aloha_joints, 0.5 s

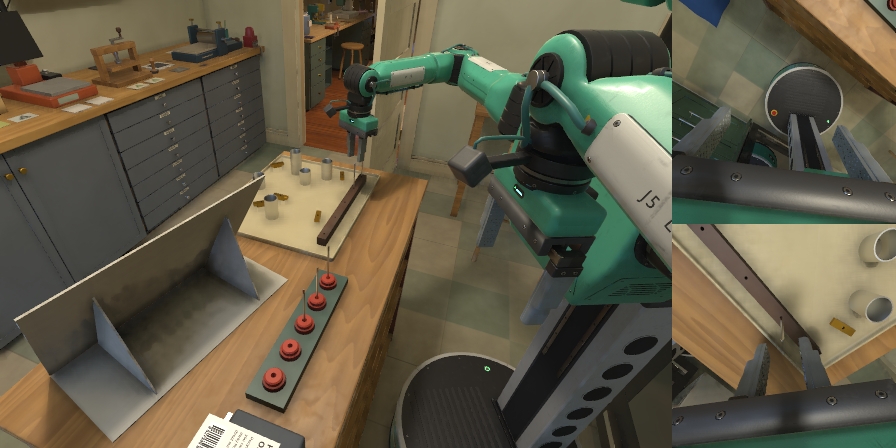R joints 95 90 -95 123 -89 90 -2, 416 -467 142, 0 1 -100, 58 -82 0, 32. L joints 111 54 -72 136 124 -104 88, 332 207 330, 0 0 -100, 0 -100 0, 110. Torso joints 647. Base. Camera 557 487 614, -8 -80 -60, -100 7 3
[1.930, 0.948, -1.262, 2.378, 2.164, -1.812, 1.537, 1.00, 1.664, 1.570, -1.650, 2.141, -1.562, 1.576, -0.043, 0.29, 0.647, 0.000, 0.000, 0.000]

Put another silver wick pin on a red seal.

[1.930, 0.948, -1.262, 2.378, 2.164, -1.812, 1.537, 1.00, 1.635, 1.565, -1.666, 2.146, -1.584, 1.538, -0.032, 0.29, 0.647, 0.000, 0.000, 0.000]
